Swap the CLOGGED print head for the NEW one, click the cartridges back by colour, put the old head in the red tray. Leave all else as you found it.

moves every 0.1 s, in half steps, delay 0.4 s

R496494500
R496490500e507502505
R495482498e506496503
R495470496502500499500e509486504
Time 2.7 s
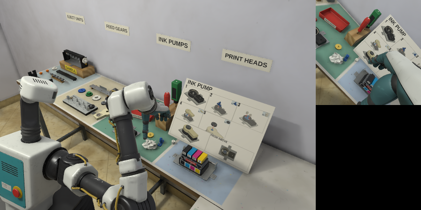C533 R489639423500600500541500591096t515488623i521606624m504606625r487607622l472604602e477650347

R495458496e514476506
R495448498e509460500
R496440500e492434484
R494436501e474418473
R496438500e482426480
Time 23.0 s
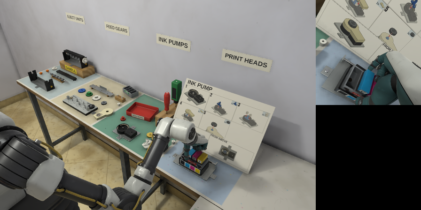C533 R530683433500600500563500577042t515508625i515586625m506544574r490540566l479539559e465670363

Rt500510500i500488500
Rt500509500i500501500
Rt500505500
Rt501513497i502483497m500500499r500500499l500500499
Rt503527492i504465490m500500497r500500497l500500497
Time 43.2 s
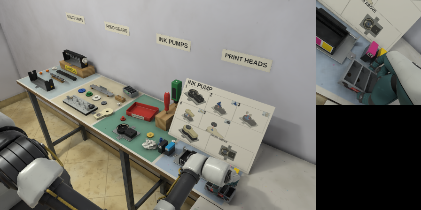C533 R553694397500600500564500577031t517517624i515581625m506545563r490542556l478542551e477653326

Rt500485499i500512500m500499505r500500503l501498502
Rt499488500i500509500m500498507r500499504l500499503
Rt499493500i500503500m500499508r500498507l501498506
R497494499t499500501i500496500m500500506r500500504l500499504
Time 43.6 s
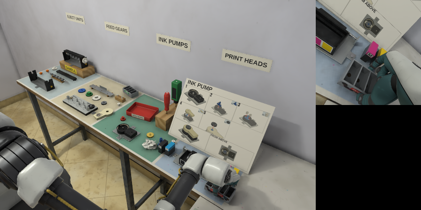C533 R553693397500600500563500577036t517514624i515584625m506545563r490542556l478542551e477653326

R497480499t499502500i500496500m500500505r500500504
R497458499r500500502l500500502
R496428500r500500502
R491406505r500500502
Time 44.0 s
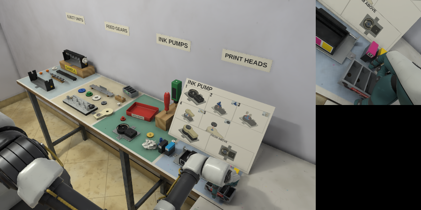C533 R553694397500600500563500577050t516502624i515592626m506543570r490541561l479540556e477652326

R482392509l501500501
R467392515r500499501
R442414527r500499501l500500501
R418440537
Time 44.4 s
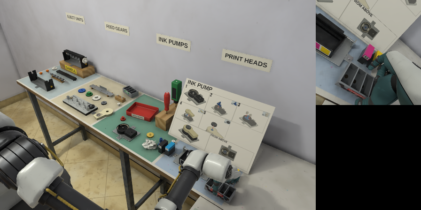C533 R553685397500600500564500577047t515504624i515589626m506543574r490541564l478539558e480646323

R400468547
R396486551
R393496555
R395498554
